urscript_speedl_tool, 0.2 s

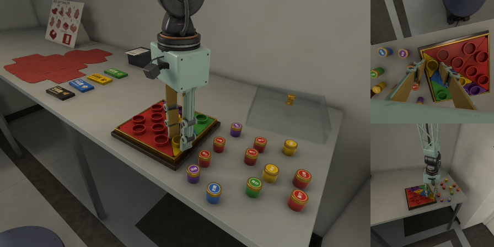R -11 358 455, 0 100 0, -55 0 83, 52. Base. Camera 1236, 1 57 82, 100 -1 0

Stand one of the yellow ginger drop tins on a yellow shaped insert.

speedl(in_tool([0.000, 0.000, -0.015, 0.00, 0.00, 0.00]), a=5)
rq_move(180)
set_base([0.000, 0.000, 0.00])
